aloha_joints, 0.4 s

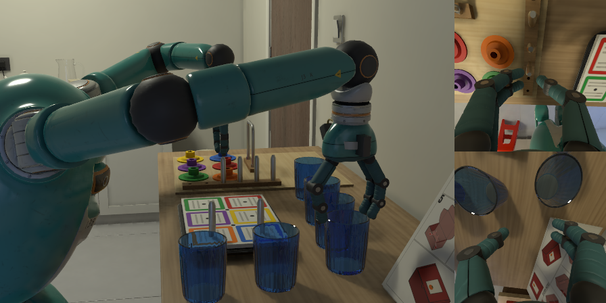R joints 127 82 -83 74 105 -98 6, 586 -388 139, -1 3 -100, 97 25 0, 70, tips 0 -44 145, 12 43 146, -12 43 146. L joints 130 83 -81 118 -72 90 -26, 457 213 115, 1 -1 -100, -1 -100 1, 20, tips 0 19 146, 12 -18 146, -12 -18 146. Torso joints 318. Base. Camera 294 -1209 436, 12 97 -22, 99 -13 -1
[2.273, 1.442, -1.412, 2.059, -1.251, 1.570, -0.458, 0.16, 0.000, 0.019, 0.146, 0.012, -0.018, 0.146, -0.012, -0.018, 0.146, 2.217, 1.436, -1.456, 1.295, 1.832, -1.704, 0.107, 0.55, 0.000, -0.044, 0.145, 0.012, 0.043, 0.146, -0.012, 0.043, 0.146, 0.318, 0.000, 0.000, 0.000]

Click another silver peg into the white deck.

[2.230, 1.435, -1.425, 2.076, -1.292, 1.530, -0.448, 0.09, 0.000, 0.014, 0.146, 0.012, -0.014, 0.146, -0.012, -0.014, 0.146, 2.217, 1.436, -1.456, 1.295, 1.832, -1.704, 0.107, 0.55, 0.000, -0.044, 0.145, 0.012, 0.043, 0.146, -0.012, 0.043, 0.147, 0.318, 0.000, 0.000, 0.000]
